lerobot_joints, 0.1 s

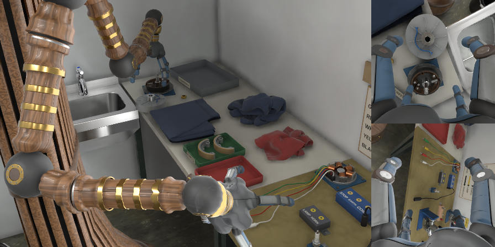R joints -49 -34 79 106 78 -82 -12, 461 -478 205, 48 55 -68, 88 -31 37, 195, tips 0 -110 179, 109 0 179, 0 109 179, -109 0 179. L joints 28 12 39 95 -14 -115 -37, 290 664 116, -17 -13 -98, -81 -54 21, 187, tips 0 102 179, 105 0 179, 0 -105 179, -104 0 179. Torso joints 581. Base. Camera 219 -1336 962, 10 87 -49, 99 -14 -5
{"right_j1.pos": -48.6, "right_j2.pos": -33.7, "right_j3.pos": 78.7, "right_j4.pos": 106.0, "right_j5.pos": 77.8, "right_j6.pos": -81.8, "right_j7.pos": -12.4, "right_grip.pos": 100, "right_thumb_x.pos": 0.0, "right_thumb_y.pos": -109.6, "right_thumb_z.pos": 178.9, "right_index_x.pos": 109.4, "right_index_y.pos": 0.0, "right_index_z.pos": 179.0, "right_middle_x.pos": 0.0, "right_middle_y.pos": 109.4, "right_middle_z.pos": 179.0, "right_ring_x.pos": -109.4, "right_ring_y.pos": 0.0, "right_ring_z.pos": 179.0, "left_j1.pos": 27.9, "left_j2.pos": 11.9, "left_j3.pos": 38.9, "left_j4.pos": 95.4, "left_j5.pos": -14.4, "left_j6.pos": -114.8, "left_j7.pos": -36.7, "left_grip.pos": 96, "left_thumb_x.pos": 0.0, "left_thumb_y.pos": 101.7, "left_thumb_z.pos": 179.0, "left_index_x.pos": 105.0, "left_index_y.pos": -0.2, "left_index_z.pos": 178.9, "left_middle_x.pos": 0.0, "left_middle_y.pos": -104.5, "left_middle_z.pos": 179.3, "left_ring_x.pos": -104.3, "left_ring_y.pos": 0.0, "left_ring_z.pos": 179.0, "t1.pos": 581.0, "forward.pos": 0.0, "left.pos": 0.0, "turn_left.pos": 0.0}

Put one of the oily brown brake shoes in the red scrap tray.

{"right_j1.pos": -48.7, "right_j2.pos": -33.7, "right_j3.pos": 78.7, "right_j4.pos": 106.1, "right_j5.pos": 77.8, "right_j6.pos": -81.9, "right_j7.pos": -12.3, "right_grip.pos": 100, "right_thumb_x.pos": 0.0, "right_thumb_y.pos": -109.6, "right_thumb_z.pos": 178.9, "right_index_x.pos": 109.4, "right_index_y.pos": 0.0, "right_index_z.pos": 179.0, "right_middle_x.pos": 0.0, "right_middle_y.pos": 109.4, "right_middle_z.pos": 179.0, "right_ring_x.pos": -109.4, "right_ring_y.pos": 0.0, "right_ring_z.pos": 179.0, "left_j1.pos": 29.6, "left_j2.pos": 17.2, "left_j3.pos": 42.0, "left_j4.pos": 91.2, "left_j5.pos": -17.1, "left_j6.pos": -113.5, "left_j7.pos": -37.9, "left_grip.pos": 87, "left_thumb_x.pos": 0.0, "left_thumb_y.pos": 93.7, "left_thumb_z.pos": 179.0, "left_index_x.pos": 93.0, "left_index_y.pos": -0.2, "left_index_z.pos": 178.9, "left_middle_x.pos": 0.0, "left_middle_y.pos": -93.5, "left_middle_z.pos": 179.3, "left_ring_x.pos": -92.3, "left_ring_y.pos": 0.0, "left_ring_z.pos": 179.0, "t1.pos": 580.3, "forward.pos": 0.0, "left.pos": 0.1, "turn_left.pos": 0.0}
